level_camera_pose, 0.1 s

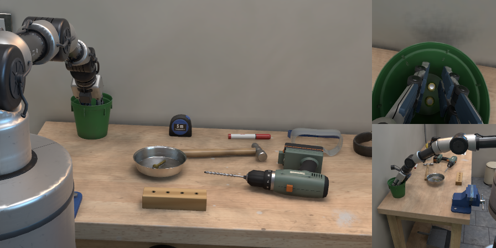R -266 710 1829, 5 81 58, 100 0 -9, 24. Camera 1666, 1 38 93, 100 -4 0
R434677707505581558600500491024

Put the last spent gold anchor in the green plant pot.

R434672707
